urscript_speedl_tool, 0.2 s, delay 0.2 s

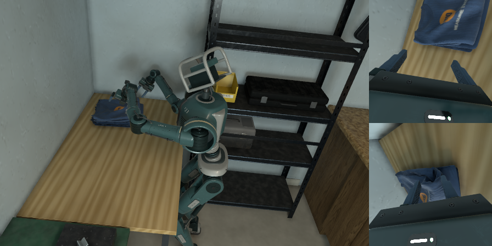R -236 1101 2003, -53 85 3, 85 53 -4, 49. L -319 982 1636, -43 78 46, 89 44 8, 110. Base. Camera 2025, 5 55 83, 100 -9 0

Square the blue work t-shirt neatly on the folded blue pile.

speedl(in_tool([0.000, 0.000, 0.000, 0.00, 0.00, 0.00]), a=5) # right
rq_move(141) # right
speedl(in_tool([0.000, 0.000, 0.000, 0.00, 0.00, 0.00]), a=5) # left
rq_move(0) # left
set_base([0.000, 0.000, 0.00])
